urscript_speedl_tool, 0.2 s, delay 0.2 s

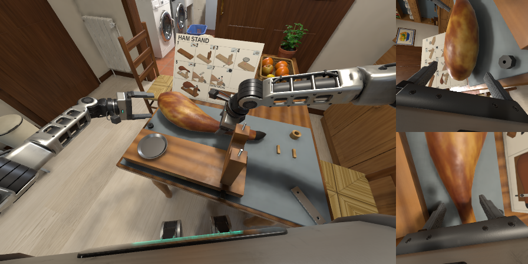R 91 415 356, -21 92 32, 28 -25 93, 78. L -210 404 445, 87 32 39, -33 94 -3, 110. Base. Head -5 53. Camera 1266, 0 80 60, 100 0 0

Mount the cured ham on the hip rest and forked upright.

speedl(in_tool([0.000, 0.000, 0.000, 0.00, 0.00, 0.00]), a=5) # right
rq_move(73) # right
speedl(in_tool([-0.026, 0.020, 0.035, 0.18, -0.25, -0.18]), a=5) # left
rq_move(0) # left
set_base([0.000, 0.000, 0.00])
set_head([0.00, 0.00])
